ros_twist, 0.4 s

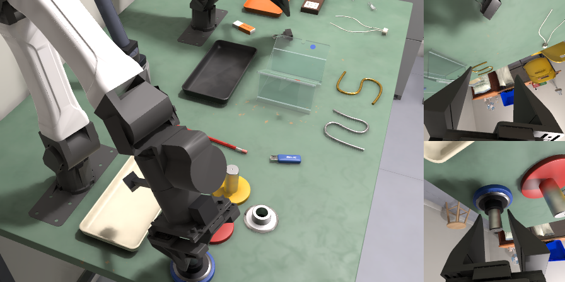R 328 -385 39, 47 -13 -87, 26 97 0, 44. L 307 296 120, 61 -5 -79, 53 76 37, 75. Camera 501 -744 657, -26 67 -69, 93 38 1

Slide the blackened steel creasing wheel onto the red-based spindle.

right_twist: {linear: {x: 0.004, y: -0.002, z: -0.025}, angular: {x: 0.00, y: -0.01, z: 0.00}}
right_gripper: {position: 0.044}
left_twist: {linear: {x: 0.000, y: 0.000, z: 0.000}, angular: {x: 0.00, y: 0.00, z: 0.00}}
left_gripper: {position: 0.075}
